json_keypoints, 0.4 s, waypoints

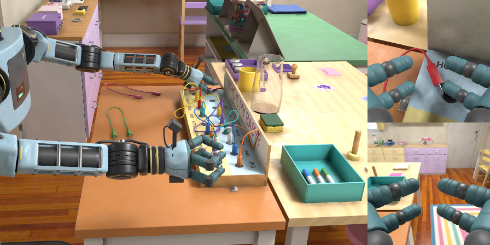R 642 -459 226, 100 0 0, 0 -100 1, 19, tips 19 -18 109, 19 18 109, -19 18 109, -19 -18 109. L 758 419 57, 83 23 -50, 26 -97 0, 34, tips 19 25 109, 19 -25 110, -19 -25 110, -19 26 110. Base. Camera 461 -1283 696, 9 90 -42, 100 -9 2
{"right": {"points": [522.3, -458.1, 225.4, 642.4, -439.1, 225.6, 642.3, -478.0, 225.8], "thumb": [18.6, -17.6, 109.5], "index": [18.6, 17.6, 109.0], "middle": [-18.6, 17.8, 109.1], "ring": [-18.6, -17.9, 109.1]}, "left": {"points": [657.6, 391.5, 117.3, 764.7, 392.5, 56.9, 750.6, 444.7, 57.0], "thumb": [18.6, 25.2, 109.5], "index": [18.6, -25.1, 109.9], "middle": [-18.6, -25.2, 109.6], "ring": [-18.6, 25.5, 109.8]}, "base": [0.0, 0.0, 0.000]}

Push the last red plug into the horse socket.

{"right": {"points": [522.3, -457.9, 225.5, 642.4, -439.0, 225.6, 642.3, -477.7, 225.9], "index": [18.6, 17.4, 108.9], "middle": [-18.6, 18.0, 109.1], "ring": [-18.6, -18.6, 109.4]}, "left": {"points": [656.0, 389.4, 116.5, 760.7, 399.7, 56.2, 751.7, 433.2, 56.2], "thumb": [18.6, 15.2, 104.7], "index": [18.6, -12.1, 103.1], "middle": [-18.6, -11.8, 102.8], "ring": [-18.6, 12.5, 103.1]}}
